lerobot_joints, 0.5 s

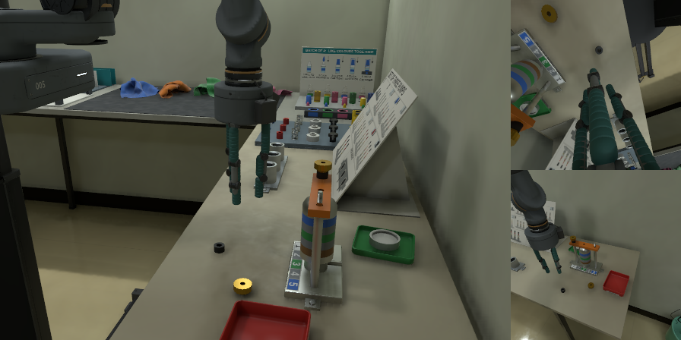R joints -22 27 44 125 -3 13 63, 506 27 107, 0 0 -100, -95 -31 0, 44. Torso joints 864. Base. Camera 658 -694 429, -17 92 -36, 98 18 1
{"j1.pos": -21.6, "j2.pos": 27.5, "j3.pos": 43.8, "j4.pos": 125.3, "j5.pos": -3.3, "j6.pos": 12.8, "j7.pos": 62.8, "grip.pos": 34, "t1.pos": 864.0, "forward.pos": 0.0, "left.pos": 0.0, "turn_left.pos": 0.0}

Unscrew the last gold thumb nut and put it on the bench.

{"j1.pos": -24.3, "j2.pos": 26.3, "j3.pos": 38.3, "j4.pos": 103.0, "j5.pos": -11.8, "j6.pos": 45.3, "j7.pos": 99.1, "grip.pos": 34, "t1.pos": 864.0, "forward.pos": 0.0, "left.pos": -0.2, "turn_left.pos": 0.0}
